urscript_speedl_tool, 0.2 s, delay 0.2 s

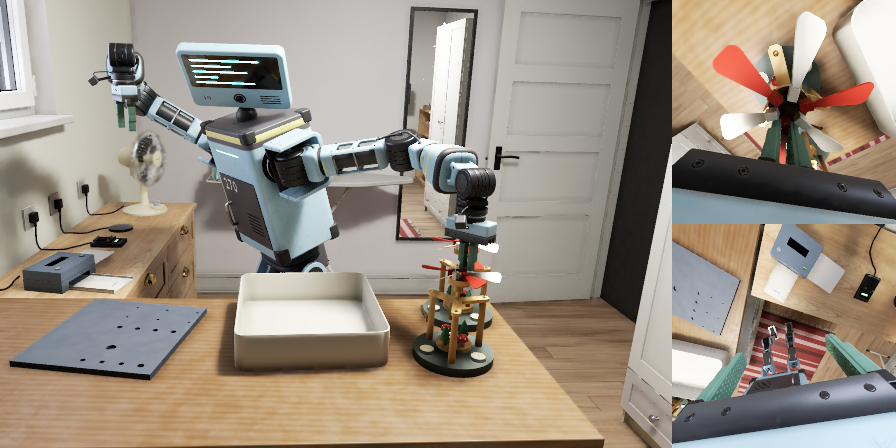R -642 176 1707, 0 100 0, -58 0 82, 110. L 329 439 1234, 0 100 0, -72 0 69, 10. Base. Camera 666, 1 27 96, 100 -3 0

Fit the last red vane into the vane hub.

speedl(in_tool([0.000, 0.000, 0.000, 0.00, 0.00, 0.00]), a=5) # right
rq_move(0) # right
speedl(in_tool([0.003, 0.003, 0.022, 0.00, 0.00, 0.00]), a=5) # left
rq_move(255) # left
set_base([0.000, 0.000, 0.00])
